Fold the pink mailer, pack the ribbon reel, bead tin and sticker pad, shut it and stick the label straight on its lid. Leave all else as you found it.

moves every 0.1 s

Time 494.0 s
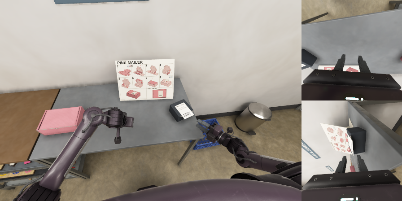C550 R573670346435520573509598481032e621587256 L468660339504591540400500510040e420618250 E488550

hold
hold
hold
hold
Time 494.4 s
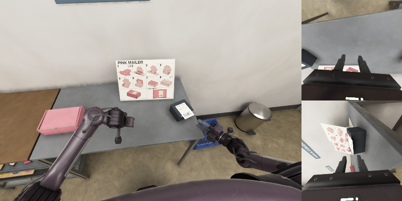C550 R574669346435520573509598481032e622587256 L469660339504591540400500510040e421618250 E488550

hold
hold
hold
hold
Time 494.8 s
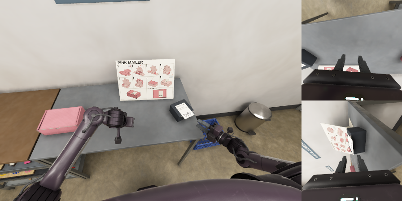C550 R573669346435520573509598481032e622587256 L469660339504591540400500510040e421618250 E488550

R491504513
R482508526
R480507529
R484505525
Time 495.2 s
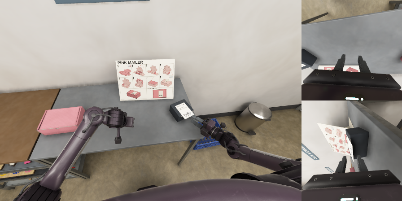C550 R567673356435520573509598481032e617593259 L469660339504591540400500510040e421618250 E488550

R488503521
R491501516
R495499508
hold
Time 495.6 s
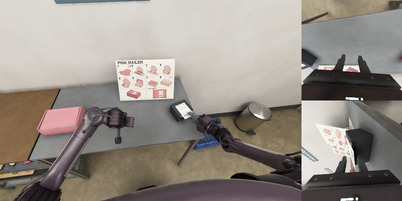C550 R564673362435520573509598481032e614596263 L469660339504591540400500510040e421618250 E488550

hold
R499499499501500500468
R499499499
hold
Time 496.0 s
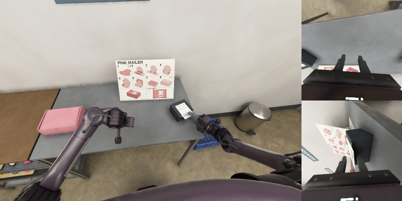C550 R564673362435520574509598482032e614597263 L469660339504591540400500510040e421618250 E488550

hold
hold
hold
hold
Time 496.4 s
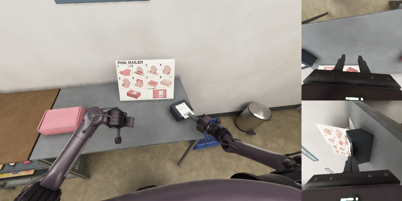C550 R564673362435520574509598482000e614597263 L469660339504591540400500510040e421618250 E488550

hold
hold
hold
R501484494 L478498509499503500480
R503469489 L457498519497506500500
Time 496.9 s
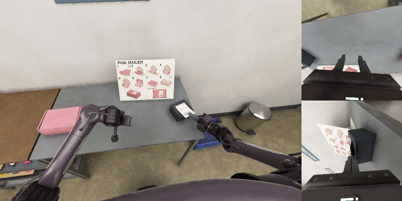C550 R564669361435520574509598482000e615595262 L462660342505592539401500513040e419617250 E488550

R503462482 L448497521496508500500
R496463479500501500500 L451497520496508500500
R478475481500503500500 L461497516497506501500
R459489485500504500500 L474498511
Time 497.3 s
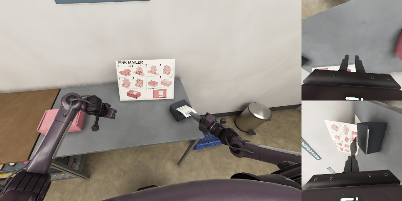C550 R559657354438521576509598481000e624581259 L445659351508594533403500523020e414611258 E488550

R449497488500504501500 L486498505500501500500
R447499487501504501500 L495499501500501500500
R446500487501504500500
R446500487500504500500 L501499498
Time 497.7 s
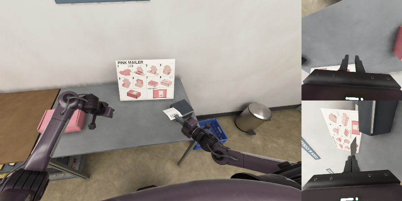C550 R536657349443520580507598481000e620590258 L442659352508594533403500524020e413609259 E488550

R446499487500504500500e479530500
R446500486500504500500
R446500487500504500500
R446500487500504500500
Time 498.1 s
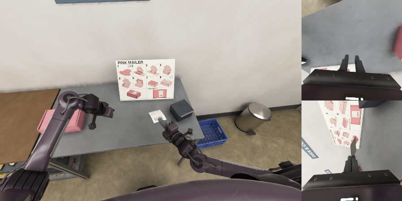C550 R515657344447520582506598480000e609604256 L443659352508594533403500524020e413610259 E488550

R447499487500504500500
R447500486500504499500
R447500487500505500500
R449500487500504500500
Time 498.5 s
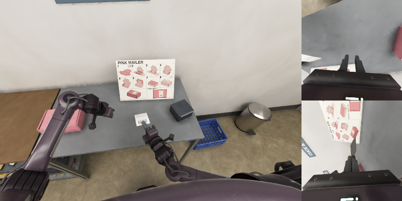C550 R489657338454520586504598480000e591618254 L443659352508594533403500524020e413610259 E488550

R458500489500503500500
R471500493500503500500
R485499496
hold
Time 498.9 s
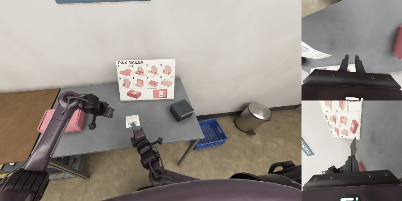C550 R478657336456520588504598480000e577624252 L443659352508594533403500524020e414610259 E488550

hold
R502500499
hold
hold
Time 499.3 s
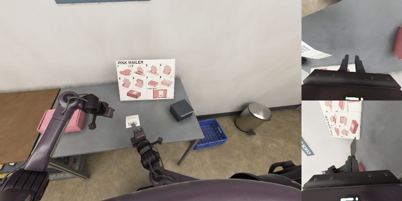C550 R478657336456520588504598480000e577624252 L443659352508594533403500524020e413610259 E488550

hold
hold
R502499499
L502499499
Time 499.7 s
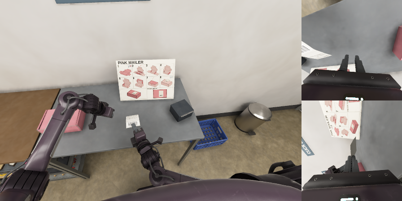C550 R478657336456520588504598480000e577624252 L443659352508594533403500524020e413610259 E488550

R502500499
hold
hold
hold
